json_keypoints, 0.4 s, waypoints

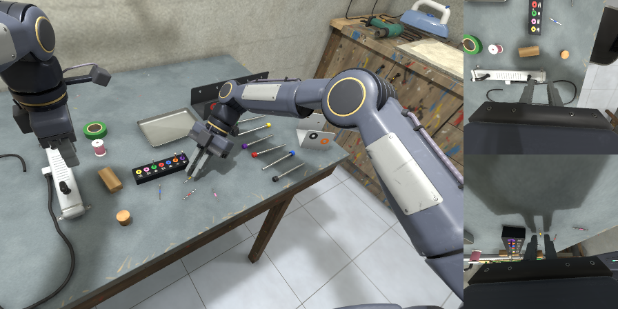R 579 4 24, -32 59 -74, -88 -48 0, 14. L 570 251 170, -1 0 -100, -99 -13 1, 26. Camera 165 147 554, 60 -36 -72, -39 -91 14
{"right": {"points": [617.8, -66.8, 113.7, 594.2, 11.7, 24.5, 564.7, -4.4, 24.4]}, "left": {"points": [570.8, 250.9, 290.2, 546.8, 247.9, 170.4, 592.8, 253.8, 170.0]}}

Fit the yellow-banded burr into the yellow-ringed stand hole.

{"right": {"points": [617.0, -66.9, 103.8, 593.3, 11.6, 14.6, 563.9, -4.6, 14.5]}, "left": {"points": [570.8, 251.1, 290.2, 546.8, 248.1, 170.4, 592.8, 254.0, 170.0]}}
